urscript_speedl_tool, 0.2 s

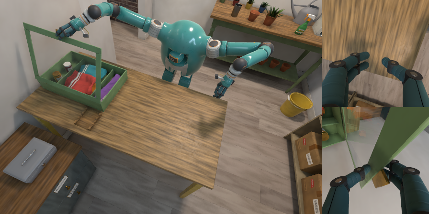R -510 582 862, -78 43 -45, 7 -66 -75, 18, tips 0 -18 145, 12 17 147, -12 17 147. L 439 797 695, -24 96 -13, 19 17 97, 25, tips 0 22 146, 12 -20 147, -12 -21 146. Base. Camera 1021, 8 81 58, 100 -9 0

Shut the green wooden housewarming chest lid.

speedl(in_tool([0.033, 0.068, 0.069, -0.05, 0.03, -0.02]), a=5) # right
rq_move(219) # right
set_thumb([0.000, 0.000, 0.000]) # right
set_index([0.000, 0.000, 0.000]) # right
set_middle([0.000, 0.000, 0.000]) # right
speedl(in_tool([0.000, 0.000, 0.000, 0.00, 0.00, 0.00]), a=5) # left
rq_move(203) # left
set_thumb([0.000, 0.000, 0.000]) # left
set_index([0.000, 0.000, 0.000]) # left
set_middle([0.000, 0.000, 0.000]) # left
set_base([-0.047, 0.047, -0.10])
